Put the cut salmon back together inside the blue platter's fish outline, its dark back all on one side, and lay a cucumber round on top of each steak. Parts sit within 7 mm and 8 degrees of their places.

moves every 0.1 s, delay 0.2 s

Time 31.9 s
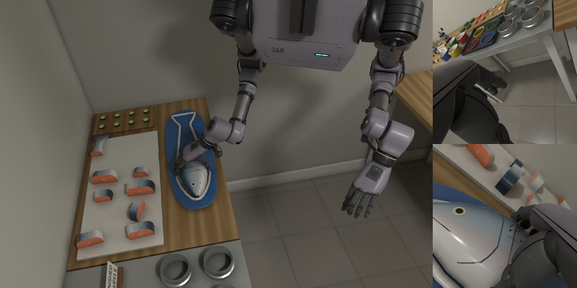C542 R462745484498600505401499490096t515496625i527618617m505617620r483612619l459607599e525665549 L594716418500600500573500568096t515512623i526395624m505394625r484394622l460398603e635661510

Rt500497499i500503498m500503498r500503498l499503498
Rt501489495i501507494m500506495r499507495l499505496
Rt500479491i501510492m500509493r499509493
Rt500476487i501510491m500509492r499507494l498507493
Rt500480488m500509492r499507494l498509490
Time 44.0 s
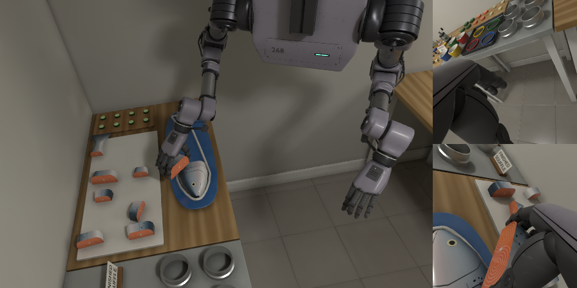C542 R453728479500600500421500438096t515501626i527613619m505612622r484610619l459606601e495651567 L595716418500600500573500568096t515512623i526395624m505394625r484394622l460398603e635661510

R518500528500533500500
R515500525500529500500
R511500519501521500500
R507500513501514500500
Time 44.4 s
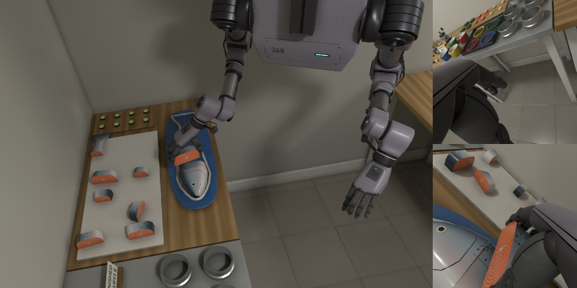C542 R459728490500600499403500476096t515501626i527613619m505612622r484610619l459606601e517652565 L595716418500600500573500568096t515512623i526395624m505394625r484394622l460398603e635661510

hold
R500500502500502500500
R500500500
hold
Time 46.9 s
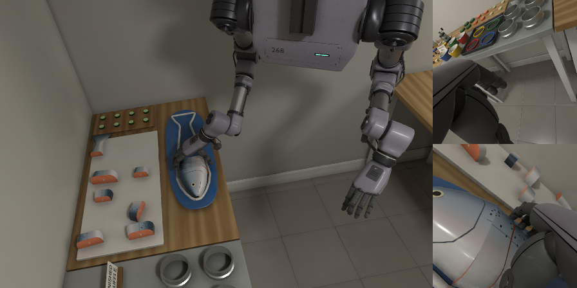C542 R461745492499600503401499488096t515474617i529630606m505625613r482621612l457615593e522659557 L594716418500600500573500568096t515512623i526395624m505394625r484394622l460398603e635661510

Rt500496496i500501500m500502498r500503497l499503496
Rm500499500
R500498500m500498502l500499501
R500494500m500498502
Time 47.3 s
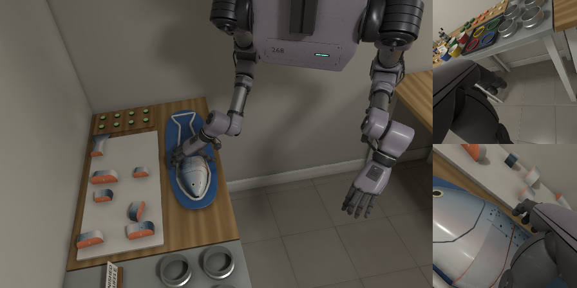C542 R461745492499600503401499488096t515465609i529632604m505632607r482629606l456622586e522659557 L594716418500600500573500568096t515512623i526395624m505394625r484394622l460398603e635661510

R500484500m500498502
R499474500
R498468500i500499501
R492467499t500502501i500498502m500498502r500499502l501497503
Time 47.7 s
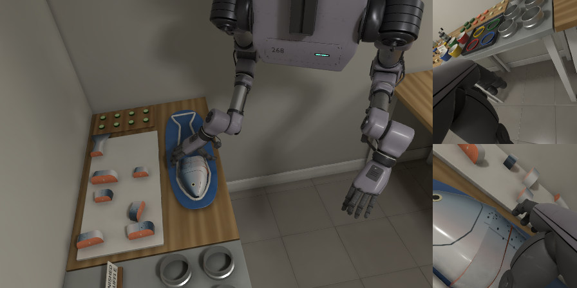C542 R461741492499600503401499488096t515465608i529632604m505629609r482629606l456620588e522657559 L594716418500600500573500568096t515512623i526395624m505394625r484394622l460398603e635661510

R481476498t500505503i499494505m500495504r501495505l501495506
R467487496500501500500t500505504i499492507m500495504l501495505
R454495494500502500500t500504505i499490508m500495504r501494505
R446498493500502500500t500504505i499496504m500496504r501495504
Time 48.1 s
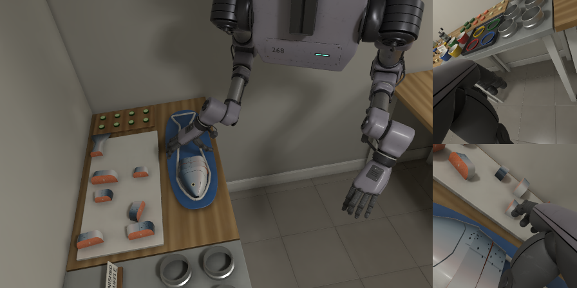C542 R456729491499600502401499488096t515468610i529628608m505626612r482626609l457615593e512655563 L595716418500600500573500568096t515512623i526395624m505394625r484394622l460398603e635661510

R444499494500502500500t500504504i499496504m500496504
R443500493500502500500i500499500m500500499
R443500493500502500500t500506503i500496502m500498500
R441500493499502500500t500501500i500498501m500499501
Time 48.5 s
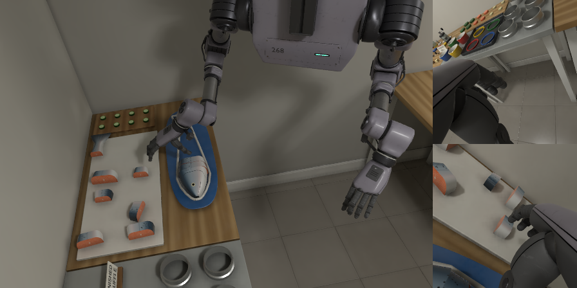C542 R434729488500600502400500491096t515473616i528621615m505621617r482620614l458614595e480652563 L594716418500600500573500568096t515512623i526395624m505394625r484394622l460398603e635661510

R442499494499502501500m500499501
R442499493500502501500t499505502i500496502m500497501
R443500493500502500500t500501500i500501500m500499500
R444500493499502500500t500498499i500501500m500501500
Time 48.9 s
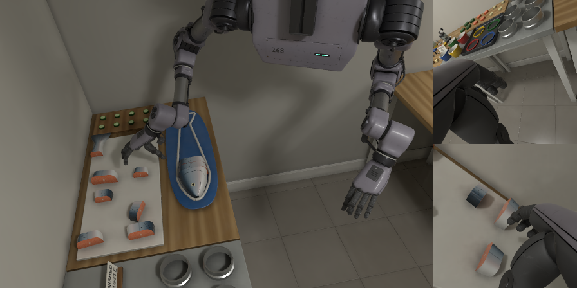C542 R409729485500600501400500494096t515476617i527618616m505619617r483620614l458614595e458645555 L594716418500600500573500568096t515512623i526395624m505394625r484394622l460398603e635661510

R445500494
R450500494500502501500m500501500
R460500495
R472500497
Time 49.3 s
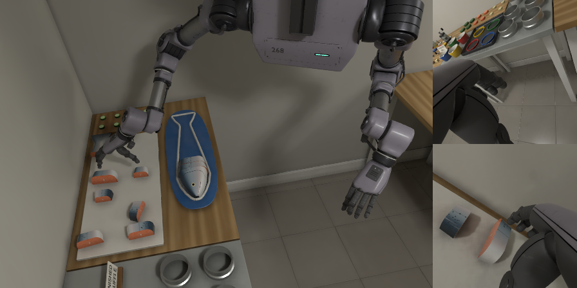C542 R385729482501600500400501497096t515475617i527619616m505620617r483620614l458614595e449646545 L594716418500600500573500568096t515512623i526395624m505394625r484394622l460398603e635661510

R485501499500500500500
hold
R500501500
R501501500500500501500
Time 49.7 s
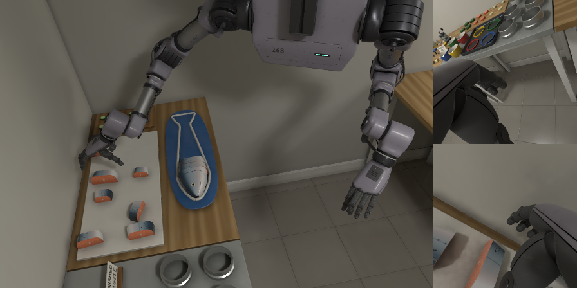C542 R374728481501600500400501498096t515475617i527619616m505620617r483620614l458614595e447648540 L594716418500600500573500568096t515512623i526395624m505394625r484394622l460398603e635661510

hold
R500500500
R500501500
R500505500
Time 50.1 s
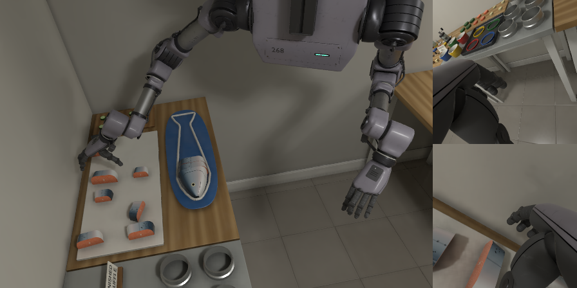C542 R374729481500600500400500498096t515475617i527619616m505620617r483620614l458614595e448648540 L594716418500600500573500568096t515512623i526395624m505394625r484394622l460398603e635661510

R500511500
R500519500
R500527500
R500531500
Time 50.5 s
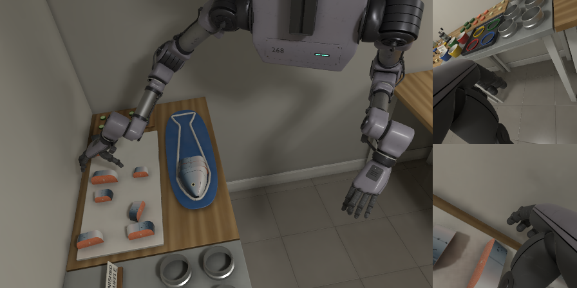C542 R374733481500600500400500498096t515475617i527619616m505620617r483620614l458614595e450653538 L594716418500600500573500568096t515512623i526395624m505394625r484394622l460398603e635661510

R500530500500501500500t500502501i500498502m500498502r500497502l500498502
R500521500t500505502i499495504m500495504r501494504l501495504
R500513500i499494504
R500506500i499492504m500494503r501494503l501495503
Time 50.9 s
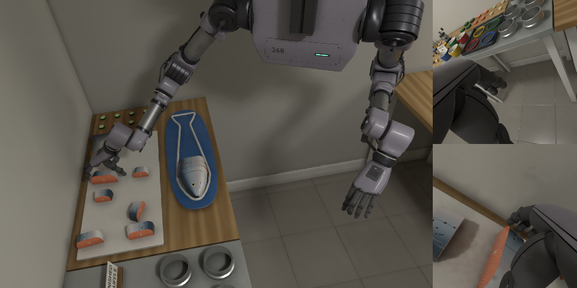C542 R374745481500600500400500499096t515477618i527617618m505618619r483617616l458611597e456661530 L595716418500600500573500568096t515512623i526395624m505394625r484394622l460398603e635661510

Rt500502501i500497501m500494503r501494503l501495503
Rt500502501m500495503l501496503
Rm500495503r500496502l501496503
Rm500495502r500496502l501496503
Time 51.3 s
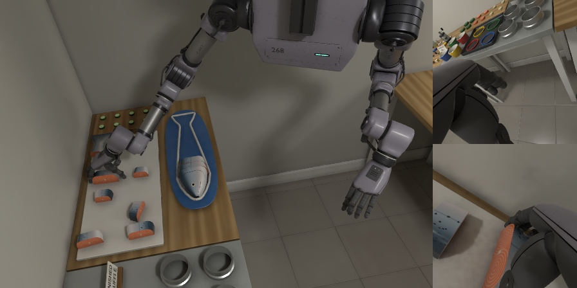C542 R374746481500600500400500499096t515481619i527611621m505610623r484609620l460605601e456663528 L594716418500600500573500568096t515512623i526395624m505394625r484394622l460398603e635661510

Rt500503501i500501500m500495501l501496503
Rt500506503m500500499r500497501
Rm500502500r500495500l500498501
Rt500504502m500502500r500495500
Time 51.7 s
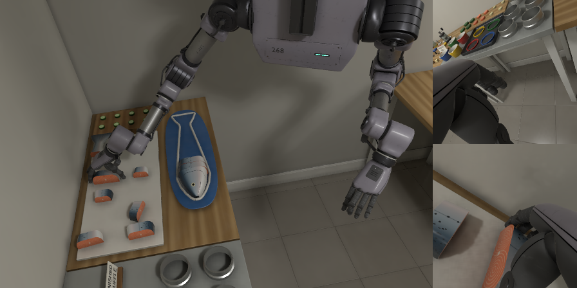C542 R374746481500600500400500499096t515485622i527612621m505606624r484604622l461600604e456662528 L594716418500600500573500568096t515512623i526395624m505394625r484394622l460398603e635661510

Rt500504502m500501500r500495500
Rr500495500
Rt500504501r500495500
Rt500501500i500497501m500499500r500505500l500501500
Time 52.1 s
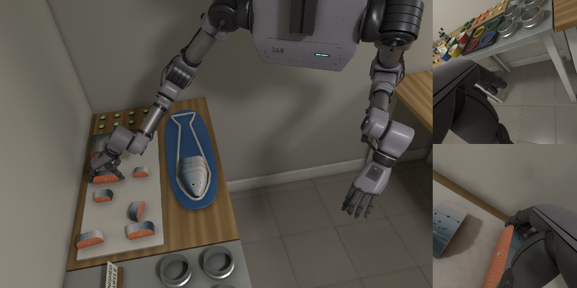C542 R374746481500600500400500499096t515489623i527612621m505608624r485598622l461599605e456662528 L594716418500600500573500568096t515512623i526395624m505394625r484394622l460398603e635661510

Rt500504501i500495502m500498500
Rt500513503i499490504m500493501r500503500l500498501
Rt500504501i500499501m500499501r500496500
Rt500502500r500501500l500501499
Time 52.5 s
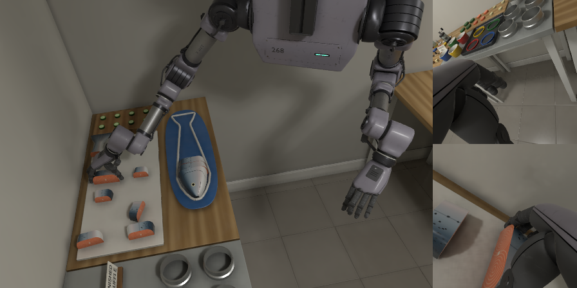C542 R374746481500600500400500499096t515494625i526608623m505606625r484601622l461598605e456662528 L594716418500600500573500568096t515512623i526395624m505394625r484394622l460398603e635661510

Rt500508501i500496501m500499500
Rt500515502i499491502m500496500
Rt500518502i499490503m500495501
Rt501516502m500495501
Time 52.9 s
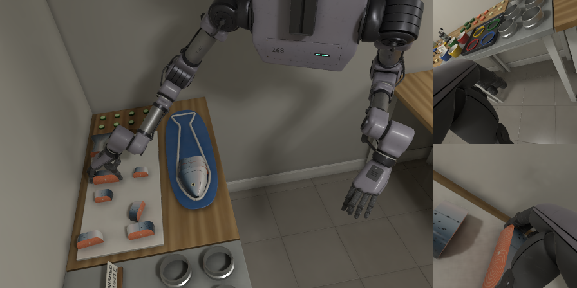C542 R374746481500600500400500499094t515497625i526607623m505606625r484603622l462596606e456662528 L594716418500600500573500568096t515512623i526395624m505394625r484394622l460398603e635661510

Rm500494501r500499500
Rt502514501
hold
hold
hold
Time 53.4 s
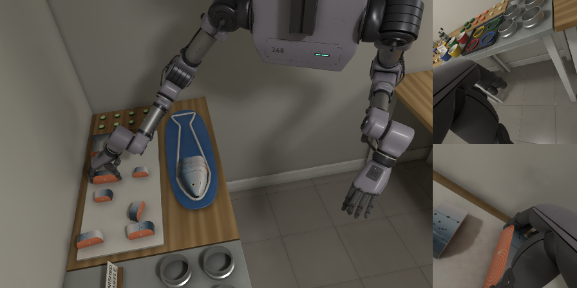C542 R374746481500600500400500499091t515500625i526606623m505605625r484602622l462596606e456662528 L594716418500600500573500568096t515512623i526395624m505394625r484394622l460398603e635661510

Rt501513501i499491503m500494501l499502499
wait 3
R500499500
R500495500
R500486500
R499473500
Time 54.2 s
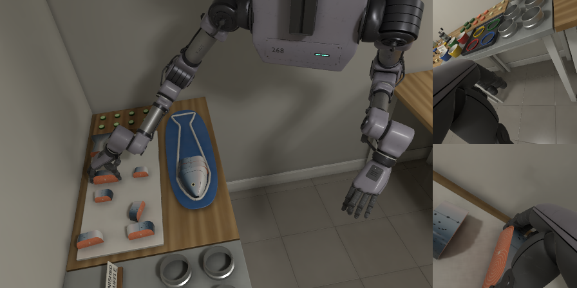C542 R374746481500600500400500499090t515500625i526605624m505603626r484602622l461597606e456662529 L595716418500600500573500568096t515512623i526395624m505394625r484394622l460398603e635661510

R501465501
R505465501
R515473503500499500500
R529484506t502514501i500493502
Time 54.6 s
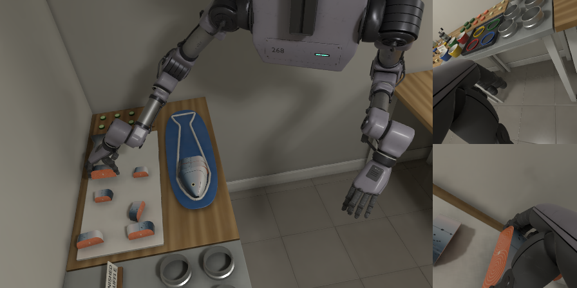C542 R375735481500600500400500499090t515500625i526605624m505603626r484602622l461597606e451653539 L594716418500600500573500568096t515512623i526395624m505394625r484394622l460398603e635661510

R542493510500498499500
R551498511
R554500512500498499500
R558501513500498499500
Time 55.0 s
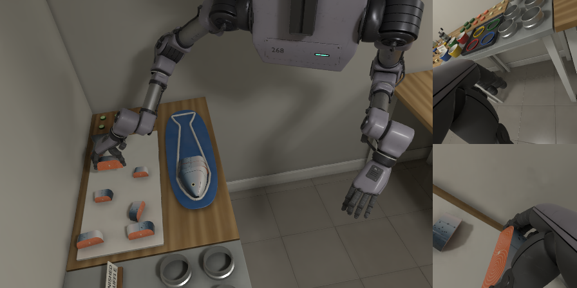C542 R388728484500600500400500497090t516500625i526605624m505603626r484602622l461597606e451642551 L595716418500600500573500568096t515512623i526395624m505394625r484394622l460398603e635661510

R557500513500498500500
R557500513500498500500
R557501513500498499500
R556500512500498499500t500514501i500493502
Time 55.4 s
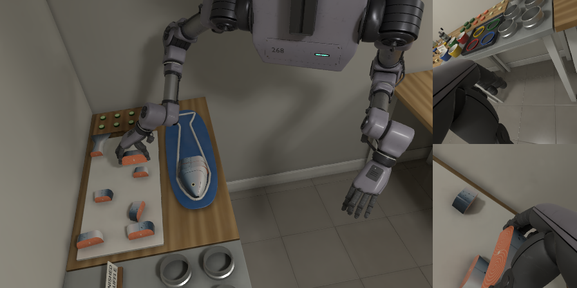C542 R412728490499600500400499494090t516500625i526605624m505603626r484602622l461597606e462641561 L594716418500600500573500568096t515512623i526395624m505394625r484394622l460398603e635661510

R556500512500498499500
R556500512500498499500
R556501513500498500500
R551500512499498500500
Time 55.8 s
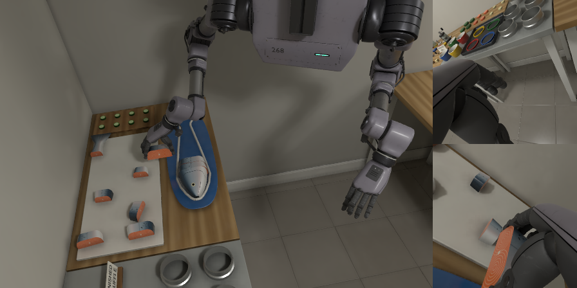C542 R436728495500600500400500491090t515500625i526605624m505603626r484602622l461597606e487646569 L594716418500600500573500568096t515512623i526395624m505394625r484394622l460398603e635661510

R545500510499498499500
R531500507
R518500504500499500500
R508500502
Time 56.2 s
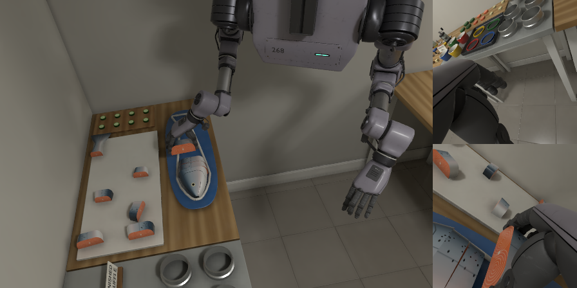C542 R457728500500600500401500489090t515500625i526605624m505603626r484602622l461597606e512646571 L595716418500600500573500568096t515512623i526395624m505394625r484394622l460398603e635661510

hold
R499500500500500499500
hold
hold
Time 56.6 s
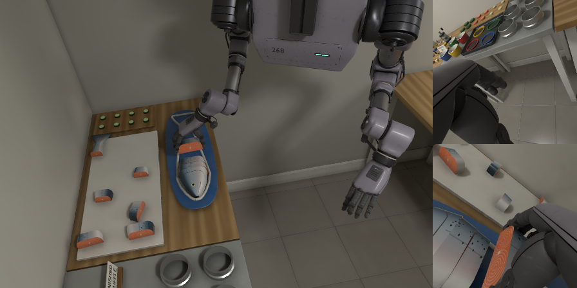C542 R459729501500600500401500488090t515500625i526605624m505603626r484602622l461597606e515645571 L594716418500600500573500568096t515512623i526395624m505394625r484394622l460398603e635661510

R499500499501501501500
R497501498
R497507498502501501500
R497514499502501501500
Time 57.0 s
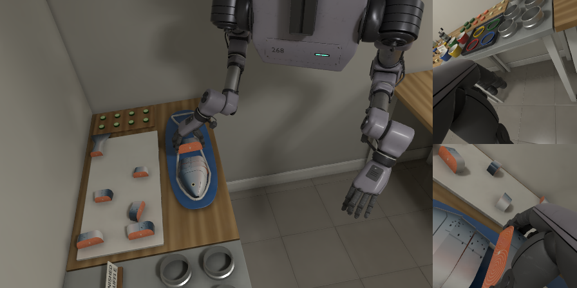C542 R459729500499600501401499489090t515500625i526605624m505603626r484602622l461597606e515646570 L595716418500600500573500568096t515512623i526395624m505394625r484394622l460398603e635661510

R499524499i500494502m499495501
R499530499
R500529500
R500522500
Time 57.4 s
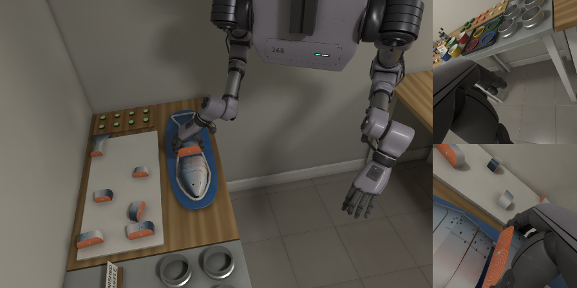C542 R458736500499600503401499490090t515500625i526606624m505604626r484602622l461597606e516652566 L595716418500600500573500568096t515512623i526395624m505394625r484394622l460398603e635661510

R500513499
R500506498t501510501i500495501m499496500
R500502498t500503500i500498500m500499500l500501500
R500501499t500499500i500501500m500501500
